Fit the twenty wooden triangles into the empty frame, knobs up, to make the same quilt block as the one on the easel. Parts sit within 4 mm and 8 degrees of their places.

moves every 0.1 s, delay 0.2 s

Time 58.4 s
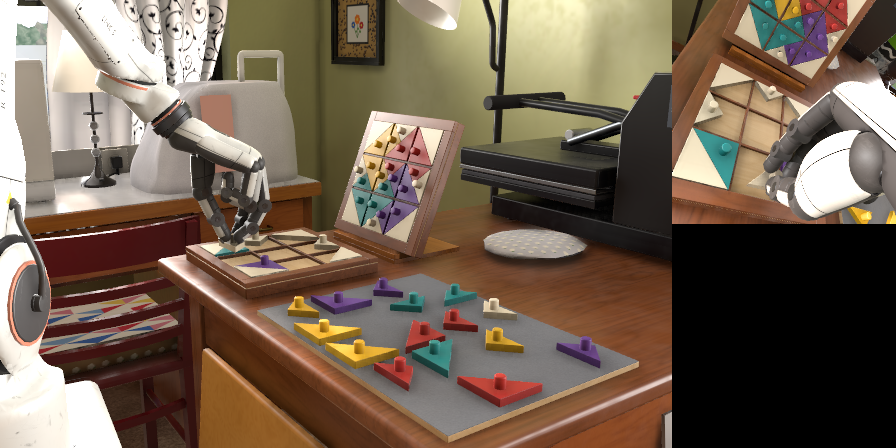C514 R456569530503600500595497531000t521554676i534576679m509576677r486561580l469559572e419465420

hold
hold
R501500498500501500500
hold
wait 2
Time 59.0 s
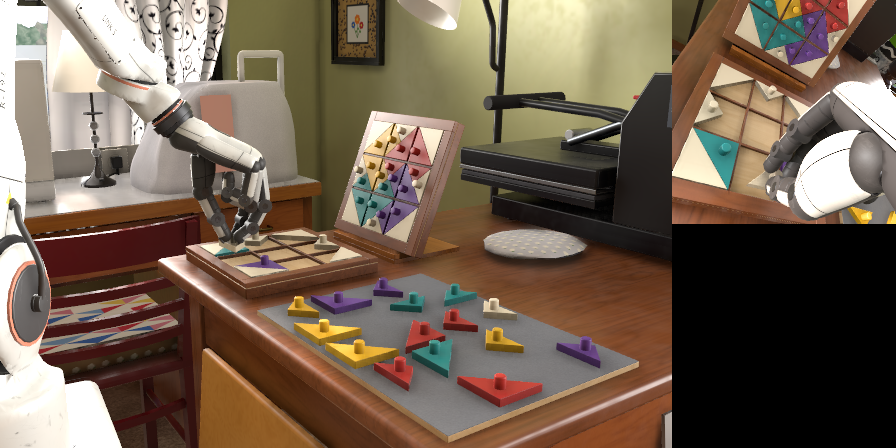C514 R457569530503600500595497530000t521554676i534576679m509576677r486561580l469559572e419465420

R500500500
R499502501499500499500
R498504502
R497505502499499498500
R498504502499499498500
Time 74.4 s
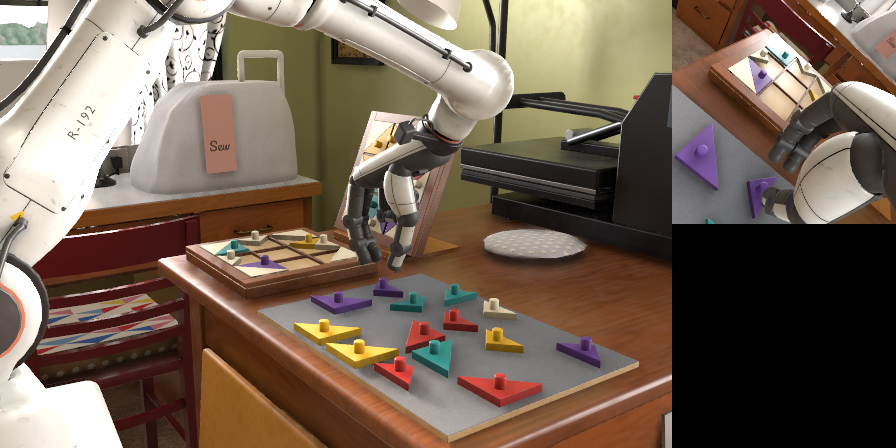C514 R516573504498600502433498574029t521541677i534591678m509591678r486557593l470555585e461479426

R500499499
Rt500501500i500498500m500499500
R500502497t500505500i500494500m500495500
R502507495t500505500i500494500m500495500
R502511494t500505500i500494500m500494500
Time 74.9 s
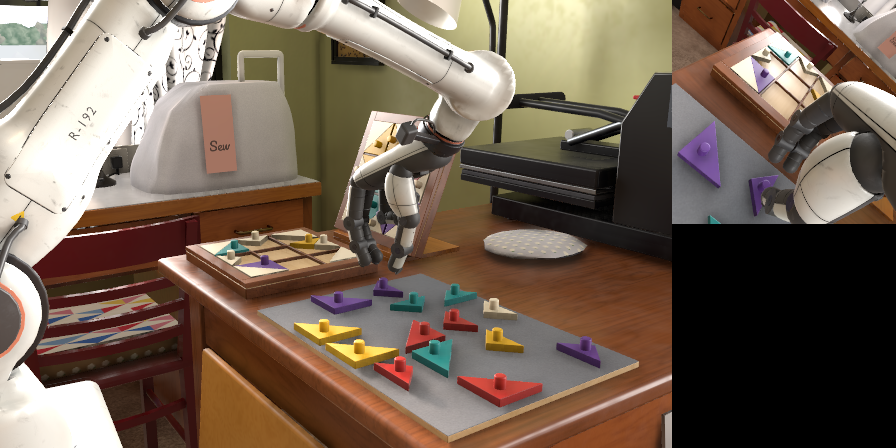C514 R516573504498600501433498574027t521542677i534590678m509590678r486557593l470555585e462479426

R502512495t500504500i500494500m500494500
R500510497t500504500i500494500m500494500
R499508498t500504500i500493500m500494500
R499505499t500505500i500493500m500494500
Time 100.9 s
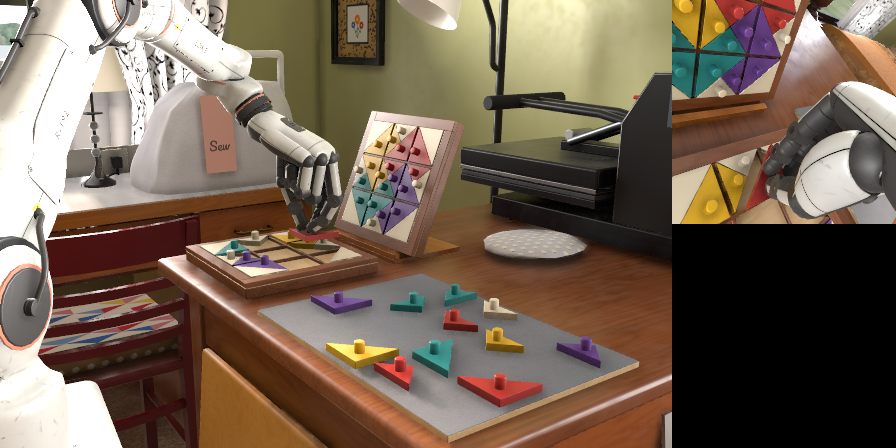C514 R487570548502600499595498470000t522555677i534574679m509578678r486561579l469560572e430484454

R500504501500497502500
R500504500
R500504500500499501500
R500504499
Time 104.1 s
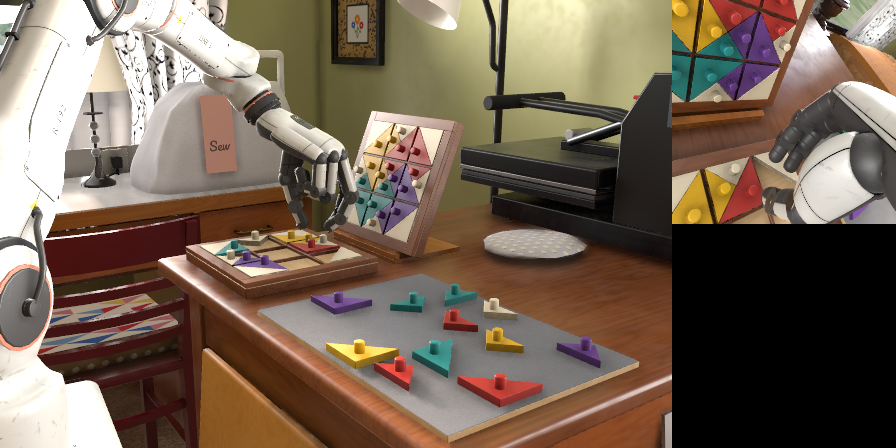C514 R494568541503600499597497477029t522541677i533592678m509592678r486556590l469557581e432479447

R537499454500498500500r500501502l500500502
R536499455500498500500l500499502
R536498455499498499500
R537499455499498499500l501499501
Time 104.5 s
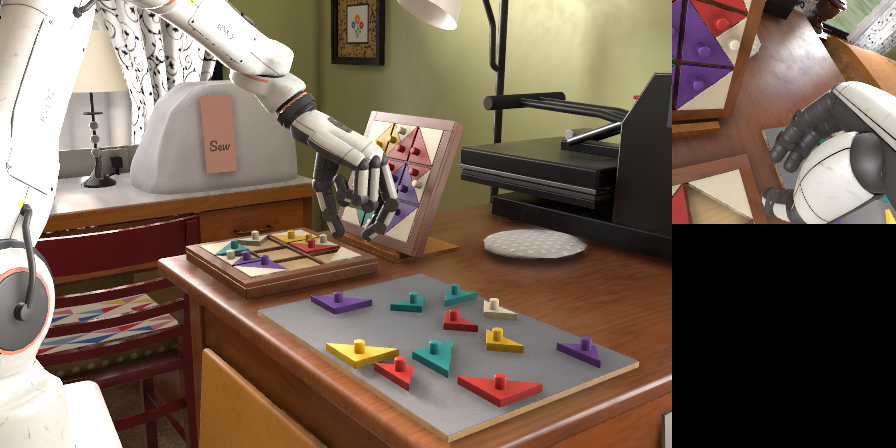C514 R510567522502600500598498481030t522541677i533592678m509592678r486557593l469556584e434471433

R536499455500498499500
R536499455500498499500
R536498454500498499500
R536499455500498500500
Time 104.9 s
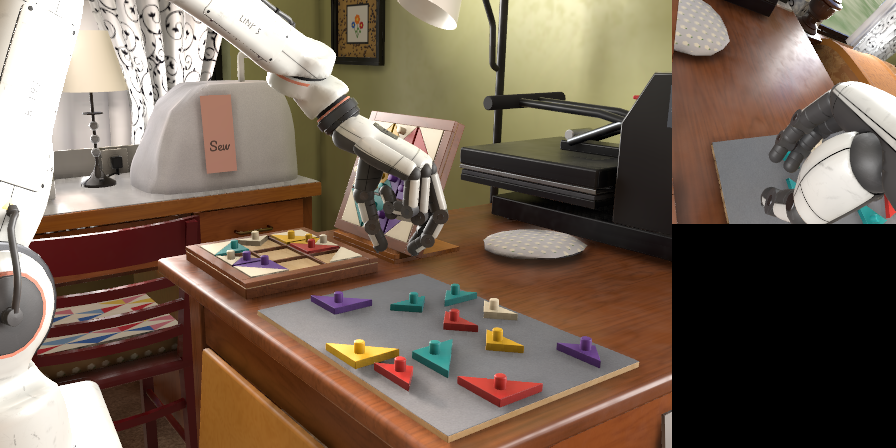C514 R526567503503600500599498484030t522541677i533592678m509592678r486557594l470555585e436467423

R537498455500498499500
R537499455499498499500
R536499455499498499500
R537499454500498499500
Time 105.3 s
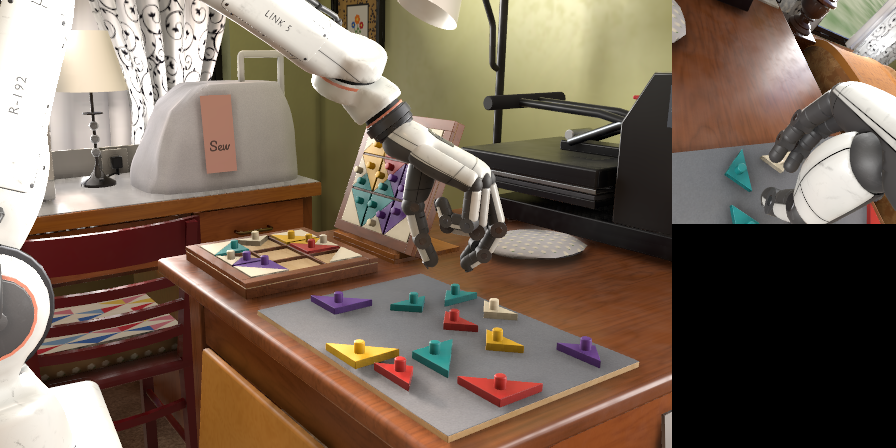C514 R542567484502600500599498488030t522541677i533592678m509592678r486557594l470555585e438466415

R537500455500498499500
R537502455500498499500
R536506456500498499500
R534507458500498499500
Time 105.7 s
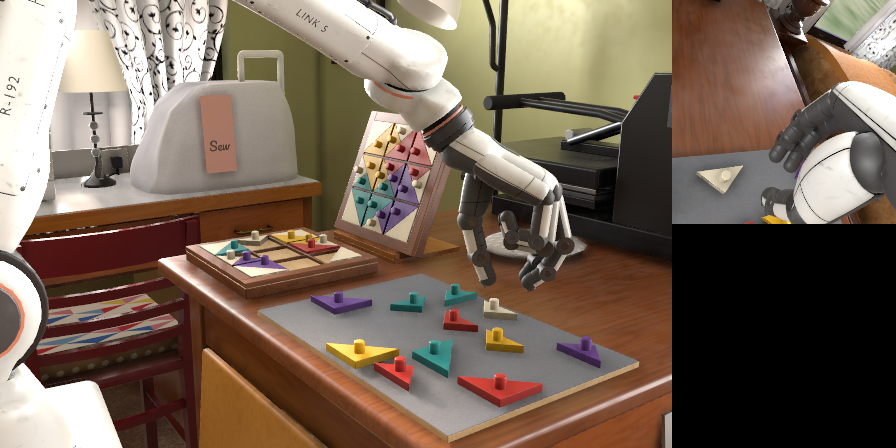C514 R559568464502600500600498492030t522541677i533592678m509592678r486557594l470555585e442466411

R528508465
R522508474499499498500
R514506484499499498500
R506504492
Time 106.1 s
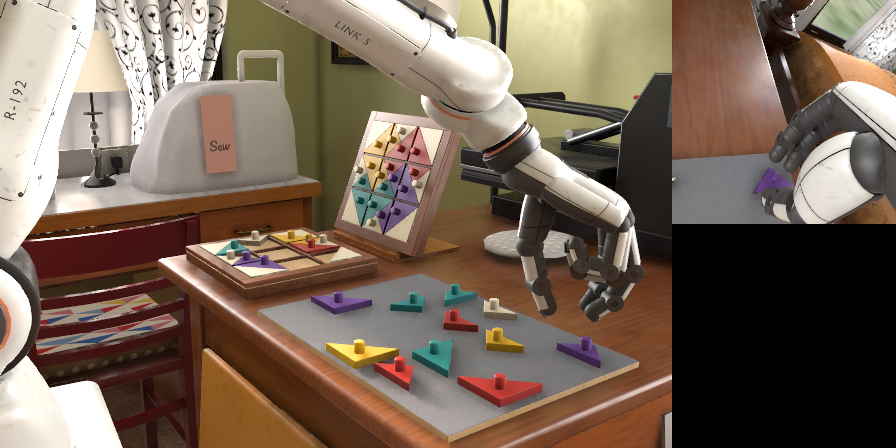C514 R571572448502600500600498494030t522541677i533592678m509592678r486557594l470555585e448468409

R501501497
hold
hold
hold
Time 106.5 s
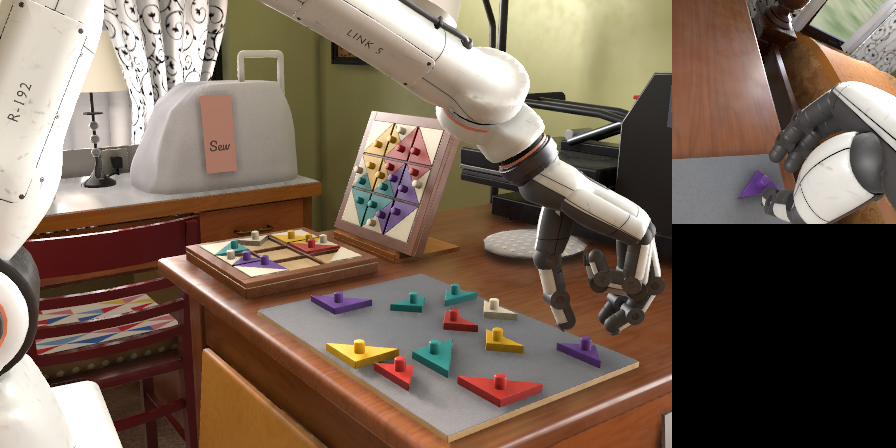C514 R573573446503600500600497495030t522541677i533592678m509592678r486557594l470555585e449468408

hold
R499499500
hold
R499499500
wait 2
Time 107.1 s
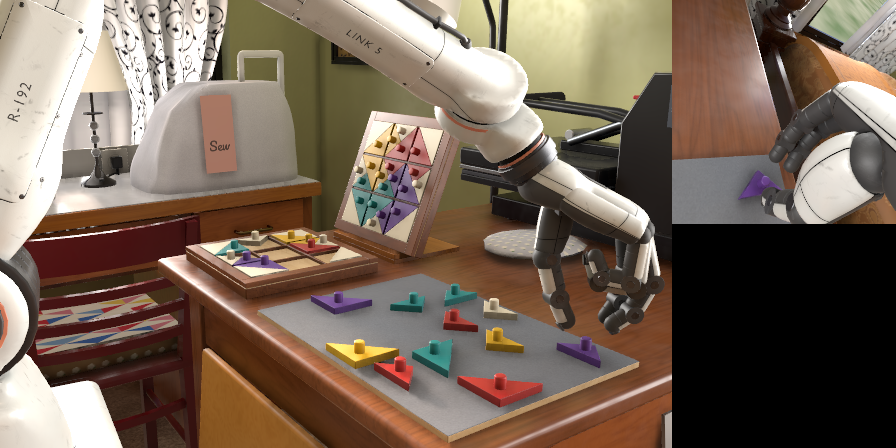C514 R573573447503600500600497495030t522541677i533592678m509592678r486557594l470555585e449468409

R499504502t500504500i500498500m500497500
R499509503t500506500i500495500m500495500
R498512503t500506500m500495500
R499511501t500505500i500495500m500495500
R499509500t500505500i500495500m500495500
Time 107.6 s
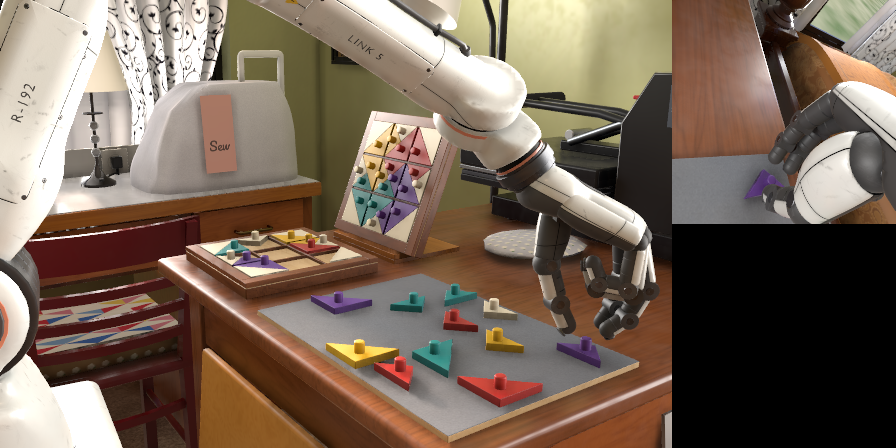C514 R573576448503600500600497495020t522546677i533588678m509587678r486557594l470555585e451469409

R499506500t500505500i500495500m500495500
R499503499t500505500i500495500m500495500
Rt500505500i500495500m500495500
Rt500500499i500500499m500495500
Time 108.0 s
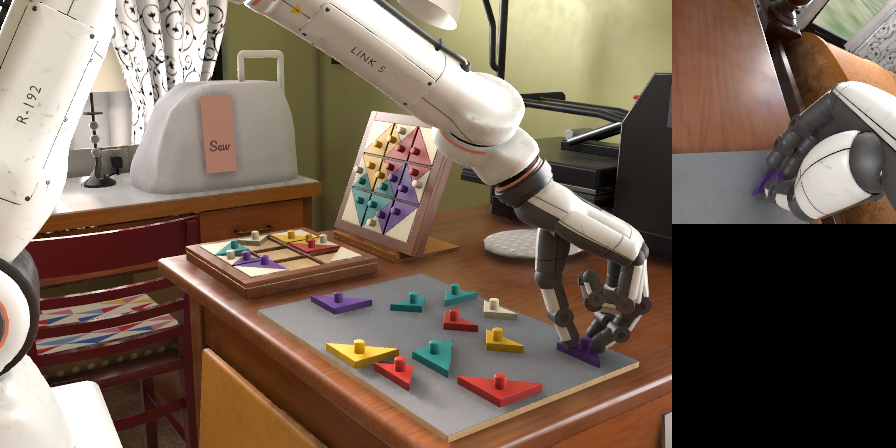C514 R573580448503600500600497495008t522552677i533582678m509581678r486557594l470555585e452469410

Rt500504498i500498499m500499499
Rt500508497i500497499m500498498r500500498l500500498
Rt500511497i499495499m500497498r500500496l501500496
Rt500508498i499497499r500500496l501501496
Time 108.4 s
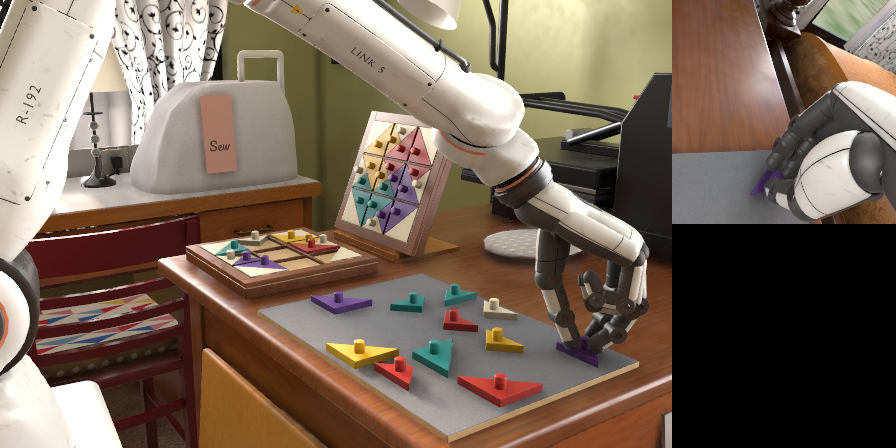C514 R573580448503600500600497495006t522552676i534580678m509579678r486557594l470555585e452469410

Rt500506499r500500496l501501496
R500498500r500500496l501501496
R499491500r500500496
R499483500r500501496l500501497
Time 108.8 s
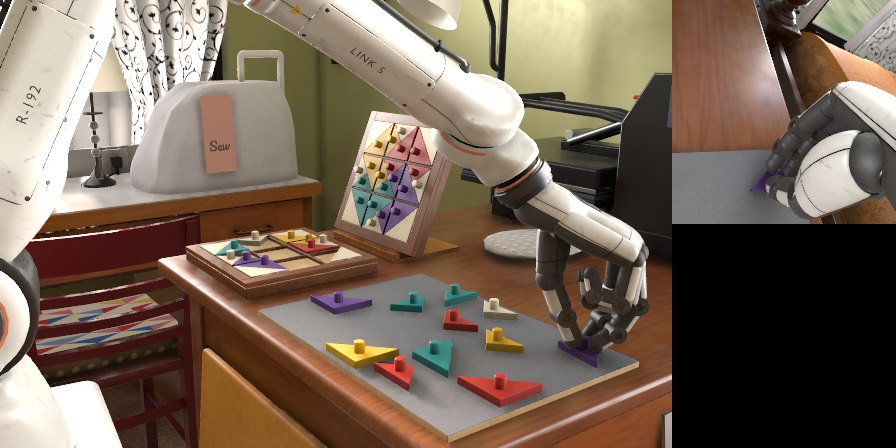C514 R573580448503600500600497495003t522555677i533578677m509579678r486557587l470556579e452469410

R497477502500498500500t499506498r499501496l500501497
R492477506500496500500r499501496l500501497
R483479516501492501500m500495498l500501497
R473482526501487501500r500502498l500501498
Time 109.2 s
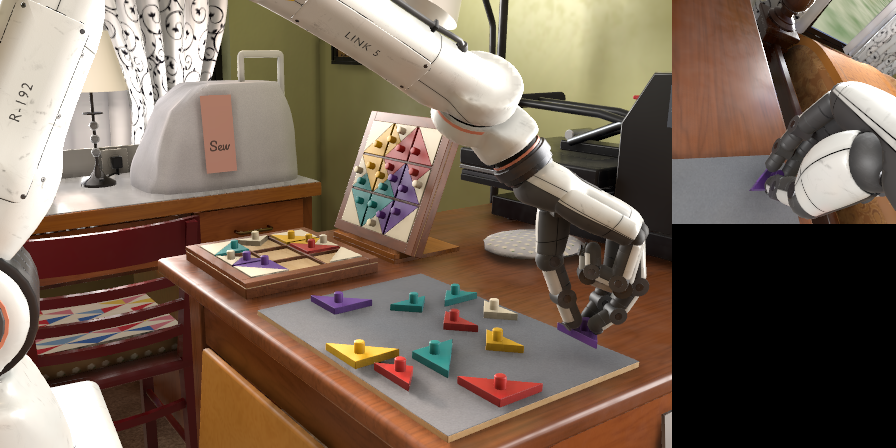C514 R571572449503600500600497497003t522555676i533578677m509579678r486558582l470558575e448468409

R464488534500482501500t499507498r500502498
R458494538500480501500t499508497i500497499l500501499
R457497539501479501500r499502499
R458499539501479501500m499494497
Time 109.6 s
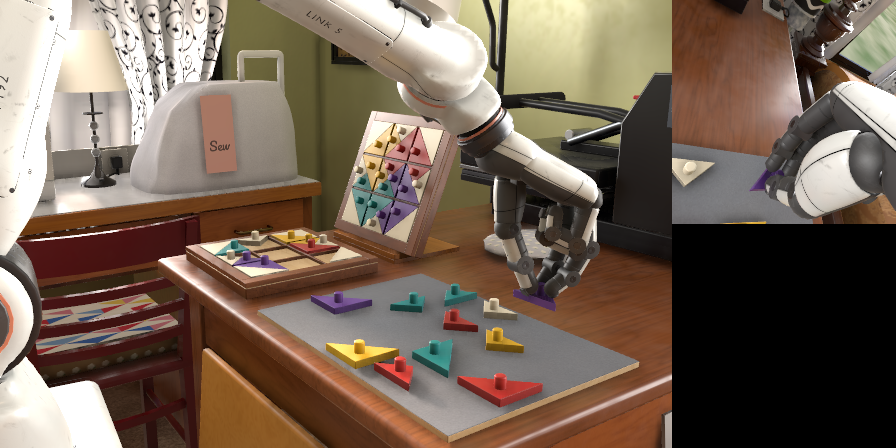C514 R557566463503600500598498522002t522555676i533578677m509579678r486560580l469559572e438464407

R457500540501479501500
R457500541501479501500
R457500540501479501500
R458499539501479501500
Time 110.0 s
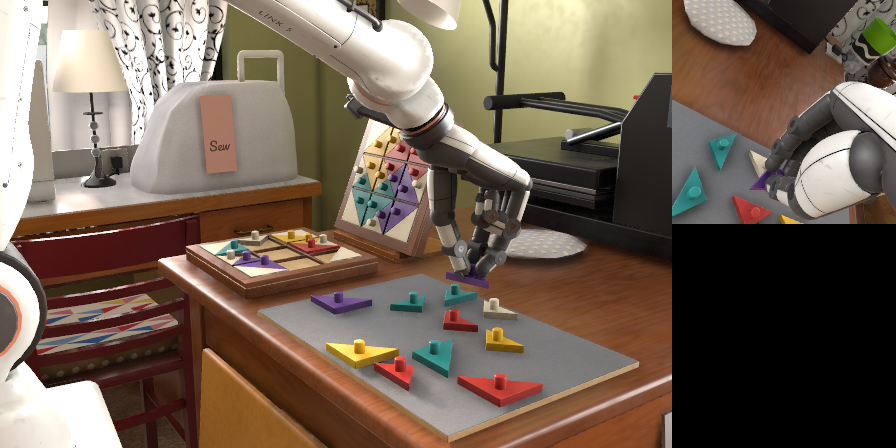C514 R539566481503600500586498551002t522556676i534578677m509579678r485561580l469560572e432463406

R458500539501479502500
R458500540502479502500
R457500540502479501500
R456499541501478501500
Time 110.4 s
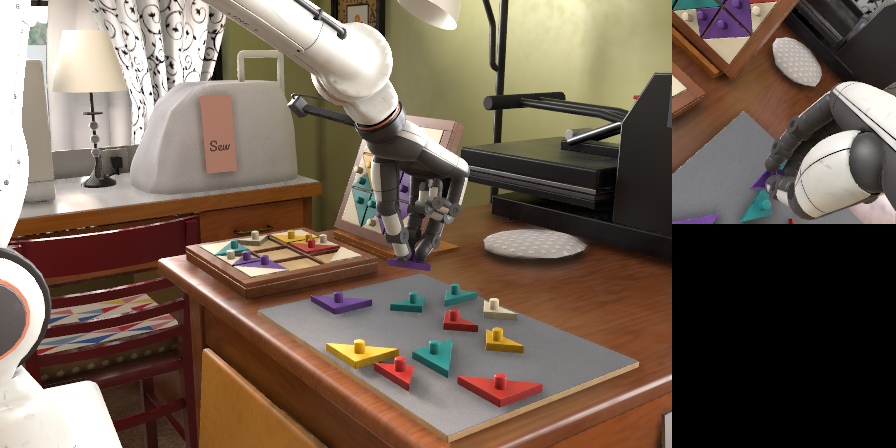C514 R521566498502600501566498575001t522556676i534578677m509579678r485561580l469560572e429463406

R457499541501479502500
R458500540502479502500
R458501539502479502500
R457501540501479502500
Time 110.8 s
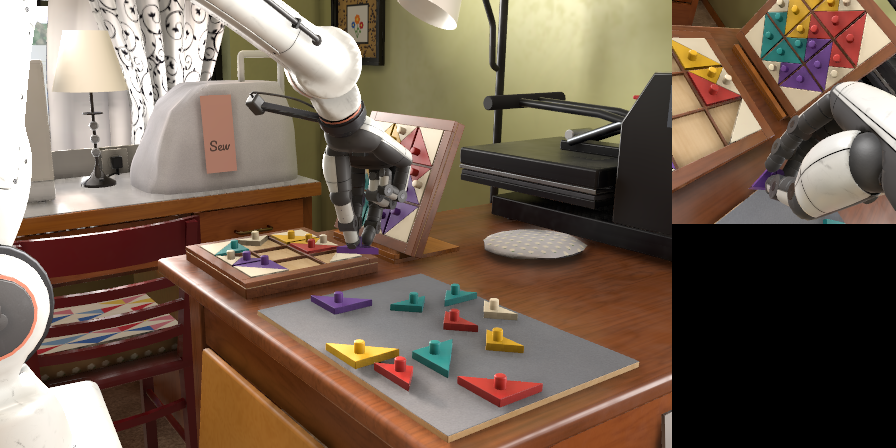C514 R503566516502600501539498592001t522556676i534578677m509579678r485561580l469560572e430463410

R458503540501479501500
R461505537501480501500
R467506530502484502500
R475505523502488502500
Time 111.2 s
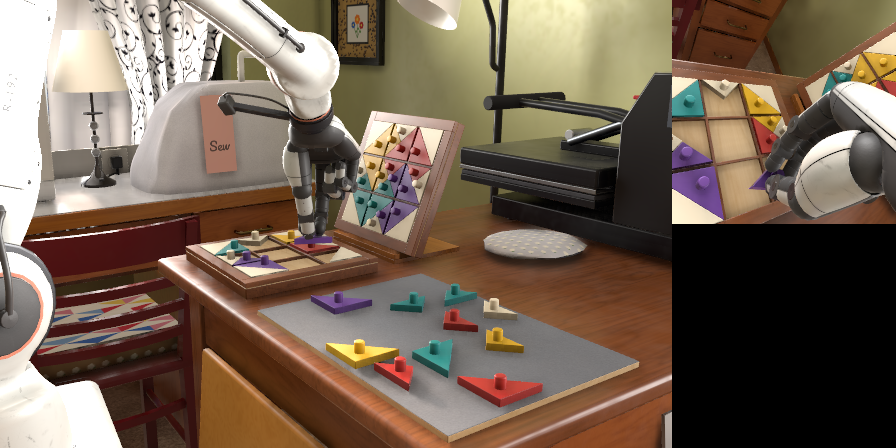C514 R485568533501600501509499600001t522556676i534578677m509579678r485561580l469560572e433466419

R484504514501493501500
R492503507501496501500
hold
Rt498506498i499497499
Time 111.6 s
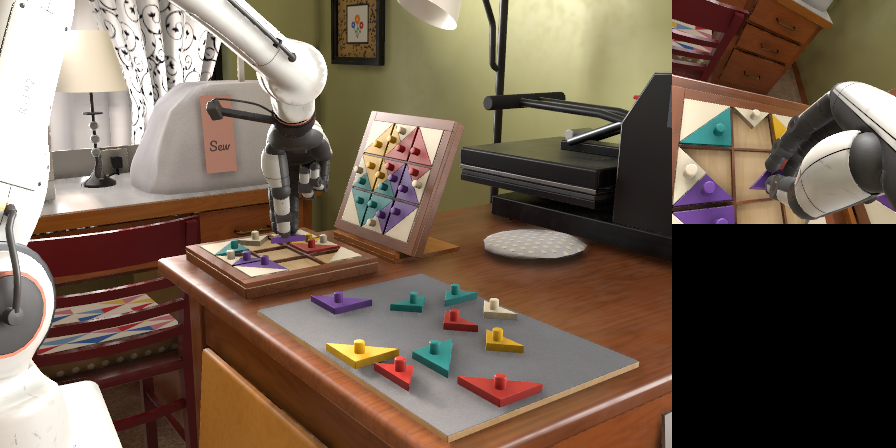C514 R477570541500600501496499600001t522556676i534578677m509579678r485561580l469560572e434467424

hold
hold
hold
hold
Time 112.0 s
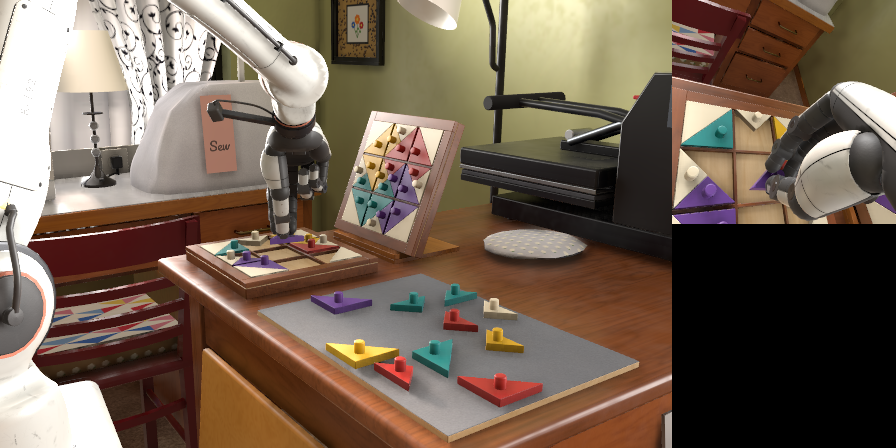C514 R477570541499600502496498600002t522555676i533577677m509579677r485561580l469560572e434467424

R500499498
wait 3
R500501498501499499500
R499503497502498497500
R498504496502498496500
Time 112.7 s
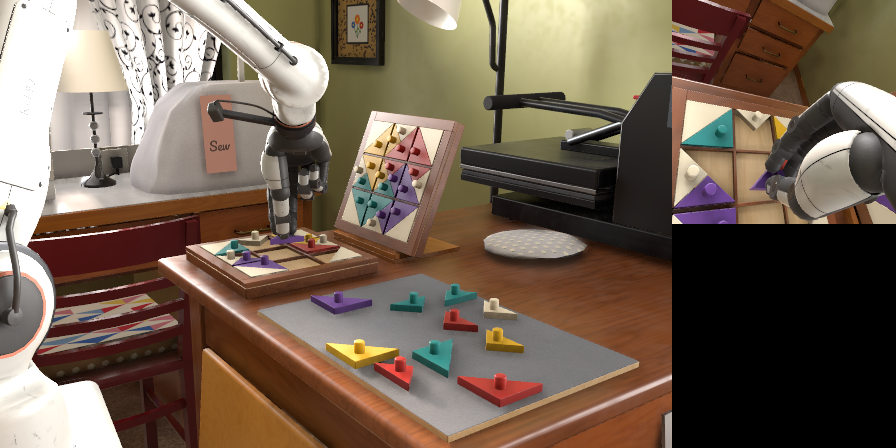C514 R477570541499600502496498600002t522555676i533577677m509579677r485561580l469560572e434467424

R498503497503497496500
R499504497503497496500
R499505497502498497500
R499505497
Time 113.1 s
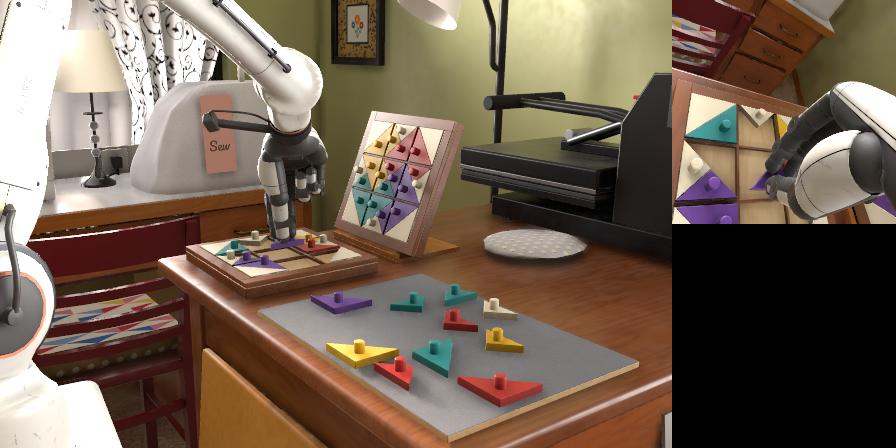C514 R477572540505600506492494599002t522555676i533577677m509579677r485561580l469560572e433467422

R500504498
R500505498
R499505498501500499500
R499503497
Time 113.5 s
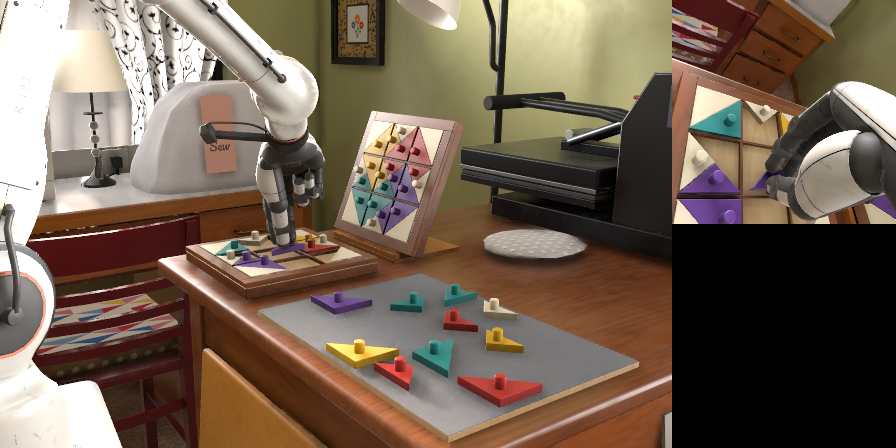C514 R477574539507600507490493599002t522555676i533577677m509579677r485561580l469560572e433467422

R498500495
R500499495499500502500
R502501498497500504500
R503502500496500505500
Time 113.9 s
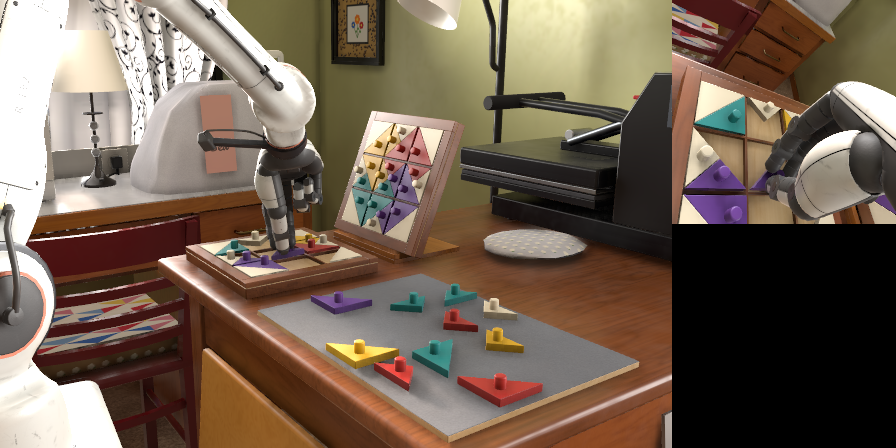C514 R476576538507599508490493599002t522555676i533577677m509579677r485561580l469560572e433466422

R503503501497500505500
R502501500
R501500499499500501500
hold
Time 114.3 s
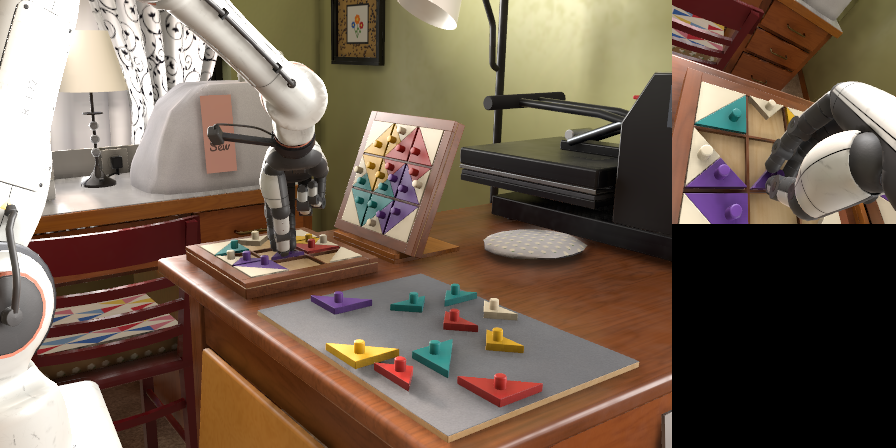C514 R477577539500600503490497599002t522555676i533577677m508578677r485561580l469560572e436468425

hold
Rt499505499m500496499
R500499499t500502500i500499500m500499500
Rt500499500i500501500m500501500
R500498499i500501500
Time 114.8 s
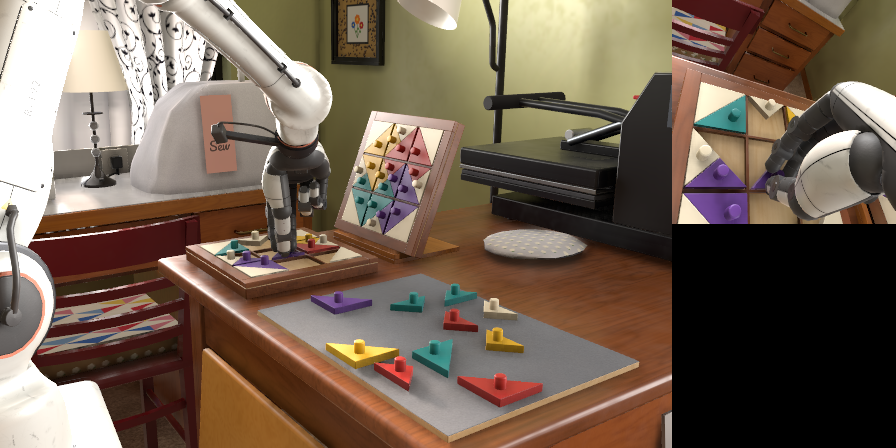C514 R477577539500600503490497600003t522554677i534577677m508579678r485561580l469560572e436468425

Rt500498500i500502500m500502500
R500496499t500498500i500503500m500503500
R500490499t500494500i500507500m500507500r500499502l500499502
R500484498t500490500i500511501m500510500r500500505
R502481495r500498505l501497507
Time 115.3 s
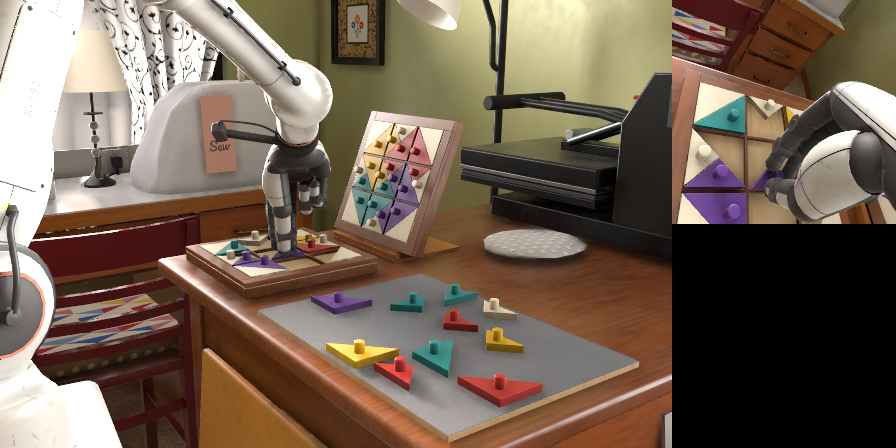C514 R477575539500600503490497600011t522551676i533582677m509583677r485561580l468559573e436468424

R504482490r500497509l502496506
R511486479500501500500t500498500i500502500r500498507l501498507
R517490466r500499506l501500505
R523495456500502500500l501500503
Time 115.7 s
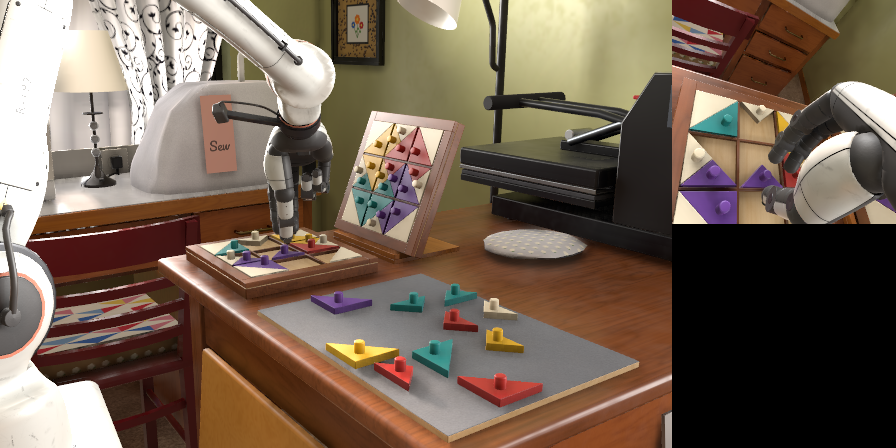C514 R480568534500600503491497600027t522542676i534591678m509591678r486557590l469555581e434466420

R525498451r500500502l501500502
R527500449499502500500
R527500449499503501500r500500501l500500501
R527500448
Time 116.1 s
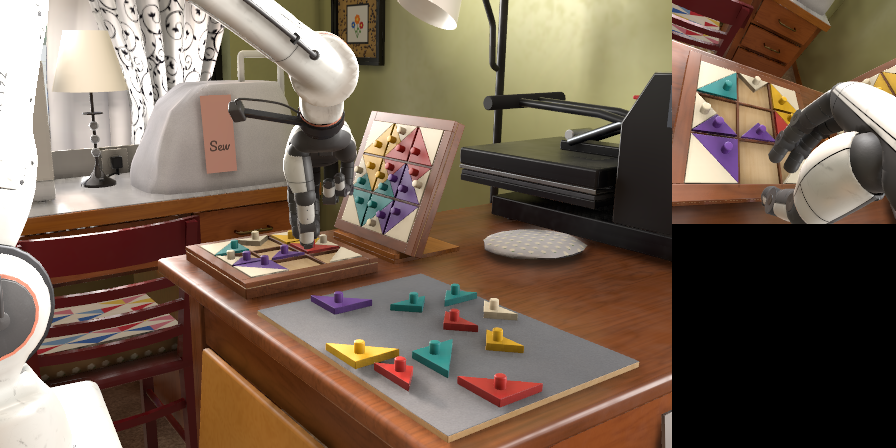C514 R490567514501600504494496600028t522542676i534591678m509591678r486557593l470555584e431463410

R527500448499502500500
R527500449498502500500
R527500448498502500500
R528500448498502500500
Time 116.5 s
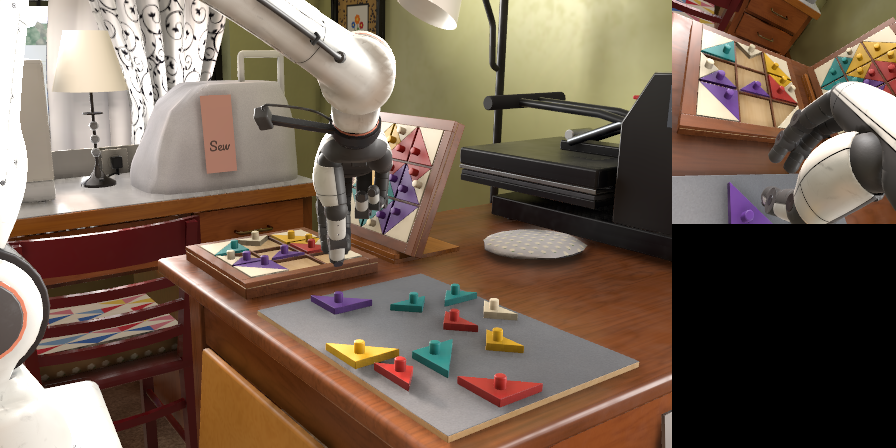C514 R502567492500600504497496600028t522542676i534591678m509591678r486557594l470555585e429462404

R528500447498502500500
R528502448498503500500
R528504449
R526507451499502500500
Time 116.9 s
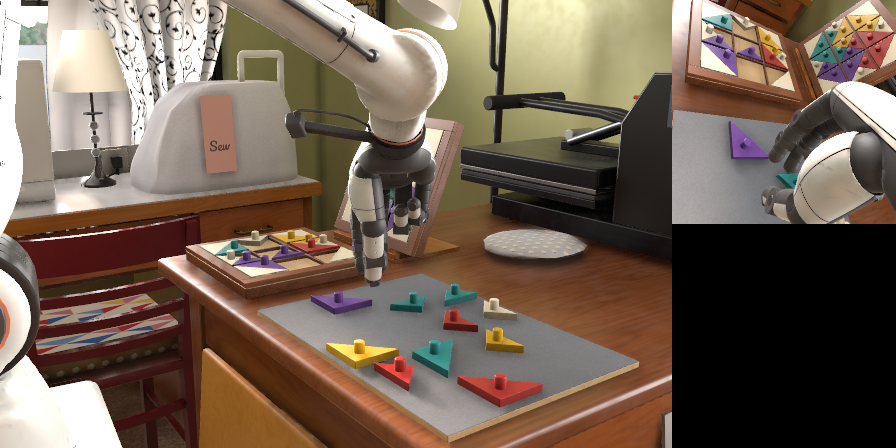C514 R514567469501600504501496600028t522542676i534591678m509591678r486557594l470555585e430462401

R526509452499502500500
R522509459498502500500
R517509468
R509508481
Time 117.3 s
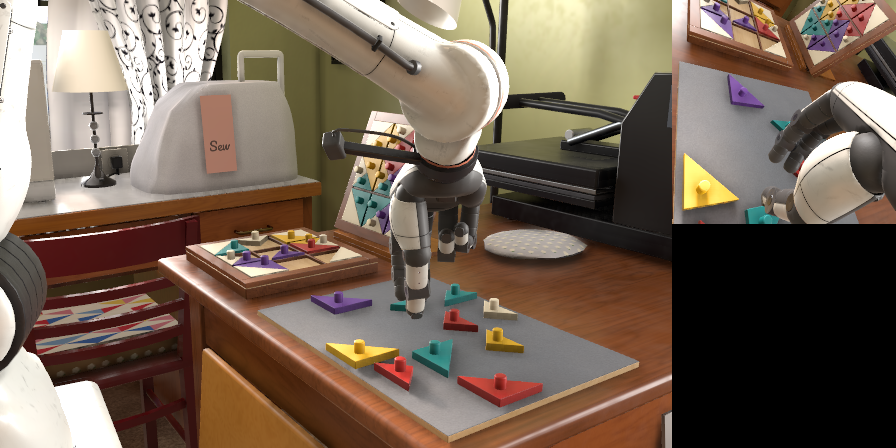C514 R525570449501600504504496600028t522542676i534591678m509591678r486557594l470555585e436463399

R505506491499500500500
hold
R500500499
hold
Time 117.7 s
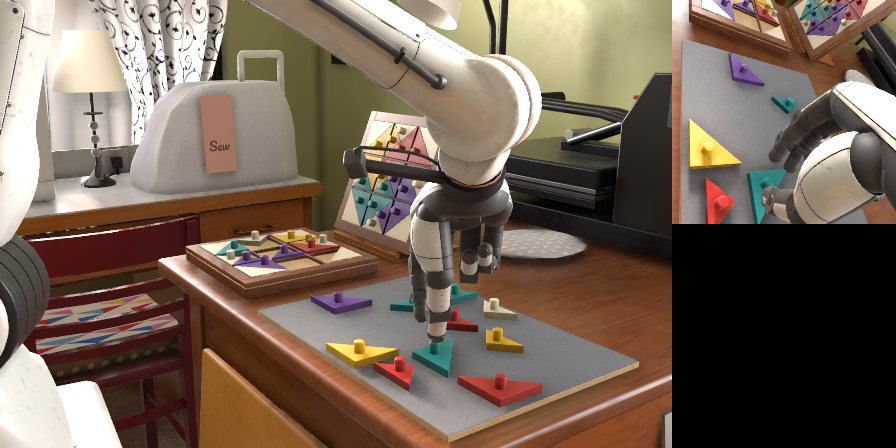C514 R528573444500600504504496600028t522542676i534591678m509591678r486557594l470555585e439464398

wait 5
R499499500
hold
hold
R500500500
R500503500t500505500i500495500m500496500
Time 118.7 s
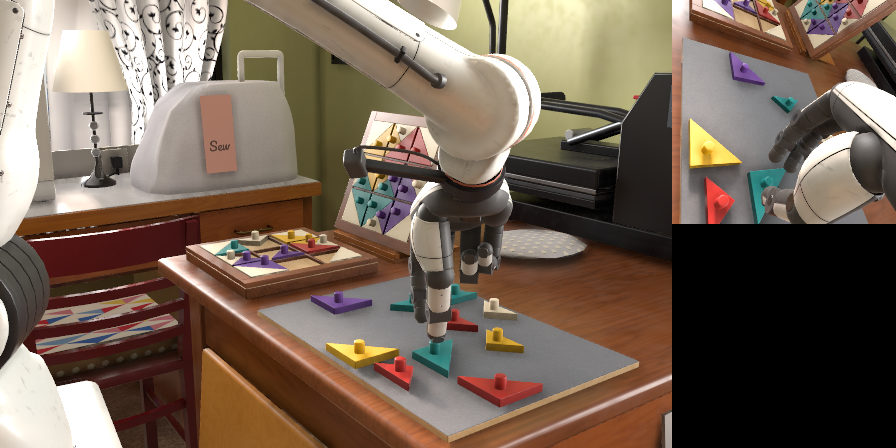C514 R528573444500600503504497600028t522542676i534591678m509591678r486557594l470555585e439464399

R499507500
R499511499i500495500m500496500
R500512499t500504500i500495500m500496500
R500510499i500495500m500496500
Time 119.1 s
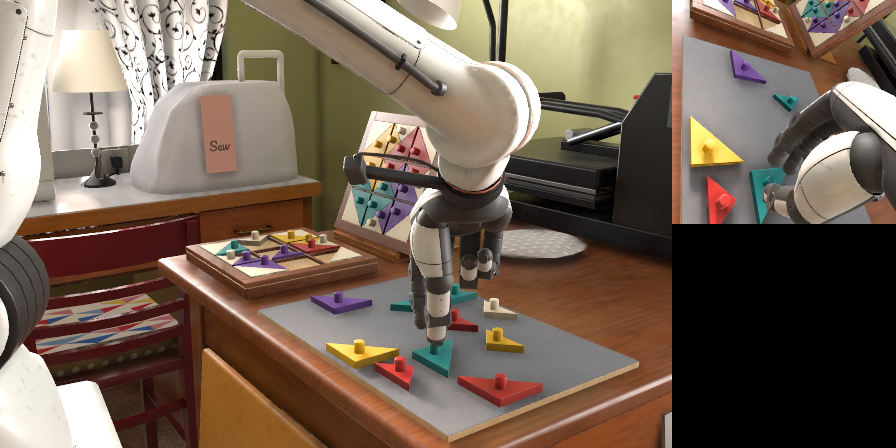C514 R528576444500600503504497600019t522546676i534586678m509587678r486557594l470555585e440464399

R499507500t500504500i500495500m500496500
R499505500t499504500i500495500m500496500
Rt499504500i500495500m500496500
Rt499504500i500495500m500496500
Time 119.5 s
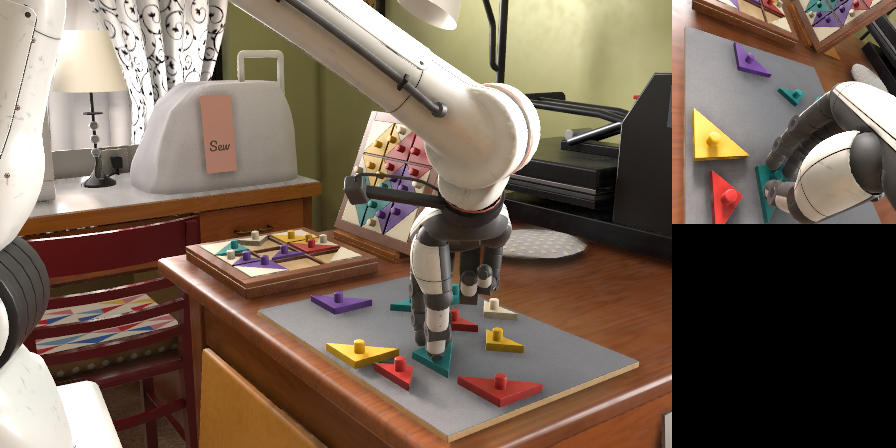C514 R528579444500600503505497600009t522551677i534580678m508582678r486557594l470555585e442465399

Rt499505500i500495500m501500500
R499502499t500506500
R499502499t500502499m500499499
Rt500504498i499497498m499495498r500500499l501500499
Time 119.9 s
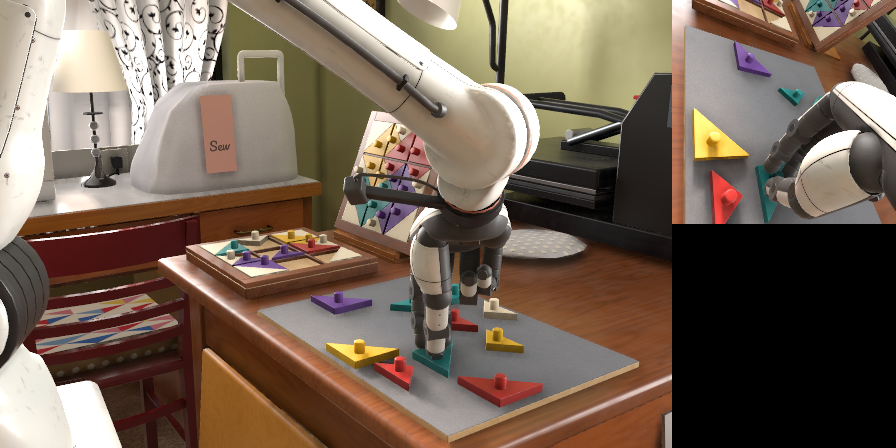C514 R528579444501600503505497600003t521554677i534576679m509581678r486557594l470555585e442465399

Rt501508497i498495498m499493498r500500496l501501496
Rt501510497i498495498
R499497500r500500496l501501496
R499489500i499495498r500500496l501501496
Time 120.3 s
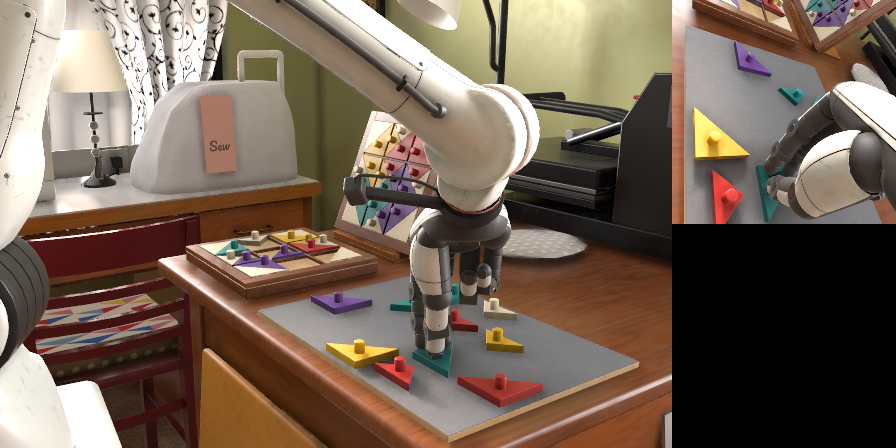C514 R528579444501600503504497600001t521555676i534575678m508579678r486557590l470556581e442465399

R498480501500501500500r500501496
R496475504500503500500r500501496l500501497
R489476514500507500500r500501496l500501497
R480480527500513500500
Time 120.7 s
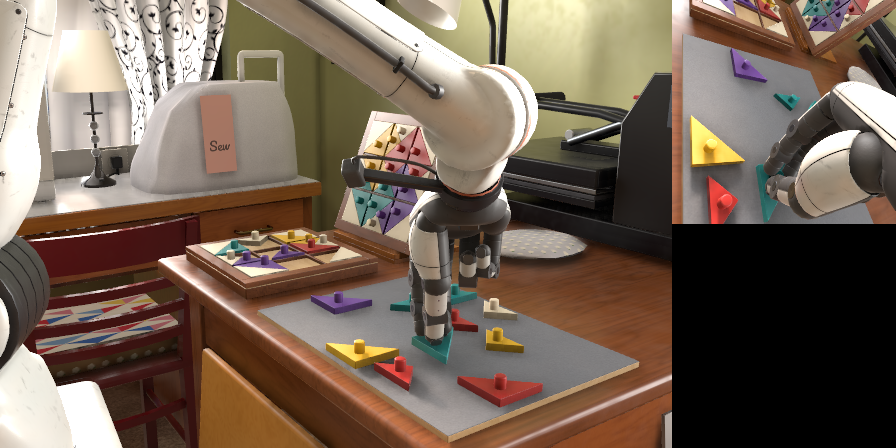C514 R527572445501600503507497600000t521555676i534574678m508579678r486558586l470557577e438464399

R473486536500517500500r500501496l500501497
R470491541500520500500
R469495541500520500500
R473497536501517499500i499497499m500495497r499502498l500501499
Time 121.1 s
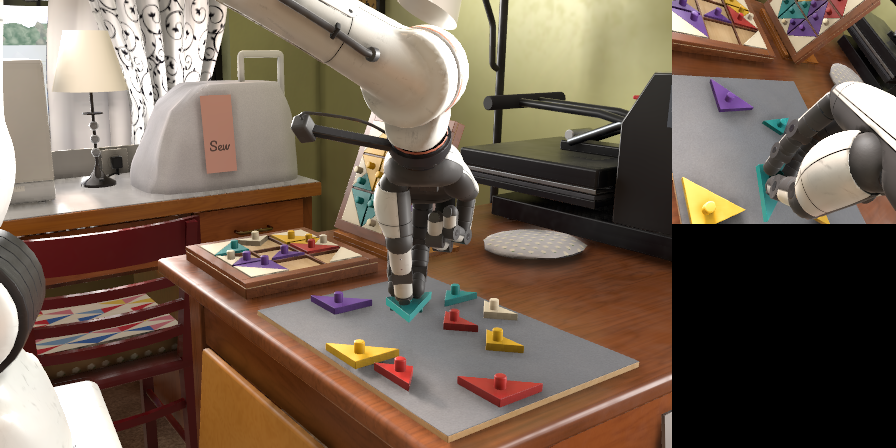C514 R517566460500600502530498595000t521555676i534573678m508579678r486559581l469559573e421461397

R477499530501515499500
R479500528501514500500
R480500526501513500500
R483499522501511499500
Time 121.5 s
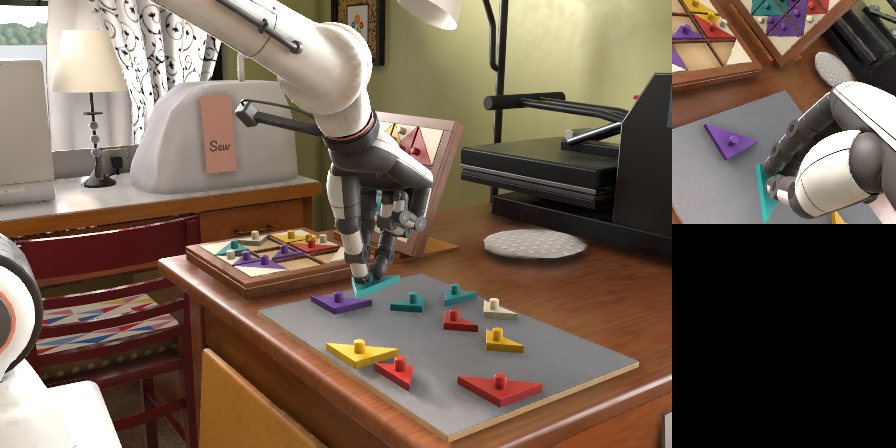C514 R506566474501600501553498585000t522555676i534574678m509579677r486560579l469560572e412462393

R485499520501510499500
R486499520500509500500
R485499520500509500500
R485499520501510500500
